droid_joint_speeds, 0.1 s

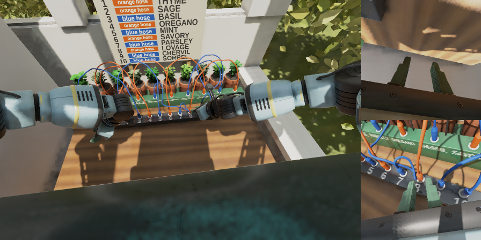R joints 97 36 -124 95 22 -25 81, 560 -138 76, 60 38 -70, 53 -85 -1, 20. L joints 95 24 -119 86 68 -101 -22, 468 293 89, -1 71 -70, -100 -1 0, 40. Torso joints 503. Base. Camera 106 -9 620, 59 -7 -80, -12 -99 0

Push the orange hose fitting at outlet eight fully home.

[0.02, -0.07, -0.01, -0.07, 0.07, 0.03, -0.02, 0.82, 0.00, 0.00, 0.00, 0.00, 0.00, 0.00, 0.00, 0.63, 0.000, 0.000, 0.000, 0.00]
